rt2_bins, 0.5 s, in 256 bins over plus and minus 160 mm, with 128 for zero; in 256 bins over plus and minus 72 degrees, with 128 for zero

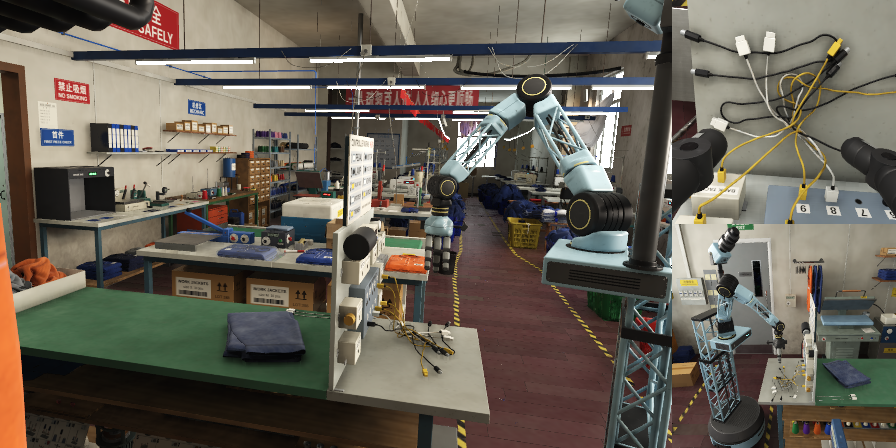R 559 2 304, 2 0 -100, -34 94 -1, 87, tips 0 -56 176, 30 124 157, 0 55 178, -30 124 157. Base. Camera 7 1655 702, 50 -85 -15, -86 -51 3

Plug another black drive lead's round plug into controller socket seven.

0 57 160 158 122 145 125 39 128 114 128 128 128 128 128 141 128 128 128 128 128 128 128
